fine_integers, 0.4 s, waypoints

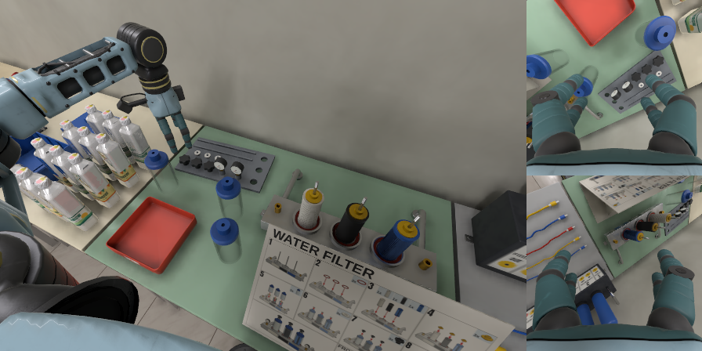R 374 -435 1254, 12 47 -88, 34 81 48, 112, tips 19 -66 131, 19 66 131, -19 66 131, -19 -66 131. L 469 445 1091, 0 -1 -100, 58 82 -1, 81, tips 19 49 131, 19 -49 131, -19 -49 131, -19 49 131. Base. Head 25 50. Camera 122 32 1506, 58 27 -76, 42 -91 0
37438,-43515,125436,5703,29595,7723,11170,1859,-6587,13115,1857,6571,13121,-1857,6572,13121,-1857,-6572,13120,46886,44518,109101,9464,29924,-117,8142,1889,4890,13082,1857,-4872,13123,-1857,-4862,13105,-1857,4868,13111,0,0,0,4350,8687

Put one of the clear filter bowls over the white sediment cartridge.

37460,-43495,125436,5705,29598,7722,11170,1859,-6583,13116,1857,6567,13123,-1857,6567,13123,-1857,-6567,13123,47350,55656,105733,12660,28731,53,8183,1884,4909,13080,1857,-4930,13074,-1857,-4899,13101,-1857,4904,13107,12,6,-4,4322,8701
